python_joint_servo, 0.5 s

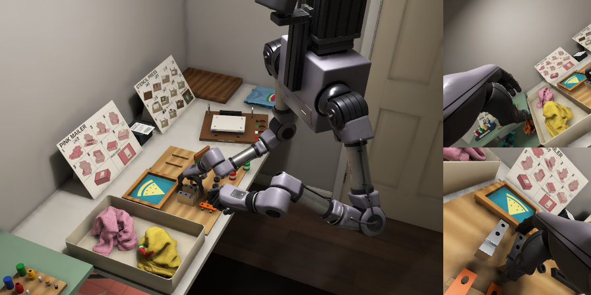R joints -12 -1 79 -37 -45 66, 372 -327 54, 0 0 -100, 72 -70 0, 91, tips 15 -6 124, 25 99 125, 5 100 126, -11 40 66, -27 37 59. L joints -9 30 136 64 -57 -25, 434 181 411, 35 -41 -84, -54 65 -54, 40, tips 15 -19 124, 23 -74 126, 5 -74 125, -11 -40 66, -27 -38 59. Torso joints 763. Base. Camera 843 1216 1450, -30 -75 -59, -93 36 1
right.servo_j([-0.208, -0.018, 1.382, -0.652, -0.788, 1.143])
right.gripper.move(0.091)
right.move_thumb(0.015, -0.006, 0.124)
right.move_index(0.025, 0.099, 0.125)
right.move_middle(0.005, 0.100, 0.126)
right.move_ring(-0.011, 0.040, 0.066)
right.move_little(-0.027, 0.037, 0.059)
left.servo_j([-0.149, 0.530, 2.381, 1.110, -0.991, -0.444])
left.gripper.move(0.040)
left.move_thumb(0.015, -0.019, 0.124)
left.move_index(0.023, -0.074, 0.126)
left.move_middle(0.005, -0.074, 0.125)
left.move_ring(-0.011, -0.040, 0.066)
left.move_little(-0.027, -0.038, 0.059)
torso.move(0.763)
base.move(0.000, 0.000, 0.000)

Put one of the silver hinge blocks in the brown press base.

right.gripper.move(0.075)
right.move_thumb(0.015, -0.001, 0.124)
right.move_index(0.025, 0.092, 0.125)
right.move_middle(0.005, 0.089, 0.126)
right.move_ring(-0.012, 0.040, 0.066)
right.move_little(-0.027, 0.038, 0.059)
left.move_thumb(0.015, -0.020, 0.124)
left.move_ring(-0.012, -0.040, 0.066)
